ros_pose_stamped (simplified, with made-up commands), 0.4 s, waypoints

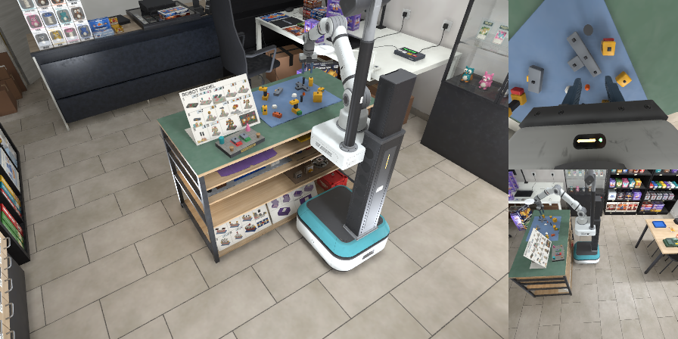R 675 -171 138, 0 1 -100, -47 -88 0, 44. Base. Camera -994 1189 1120, 66 -36 -65, -51 -86 -4
pose: {position: {x: 0.6750, y: -0.1712, z: 0.1380}, orientation: {x: -0.970, y: 0.243, z: 0.002, w: 0.002}}
gripper: {position: 0.0443}
base: {forward: 0.0000, left: 0.0000, turn_left: 0.000}

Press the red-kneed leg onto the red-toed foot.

pose: {position: {x: 0.6987, y: -0.2270, z: 0.1234}, orientation: {x: -0.963, y: 0.268, z: -0.002, w: 0.001}}
base: {forward: 0.0002, left: 0.0000, turn_left: 0.000}
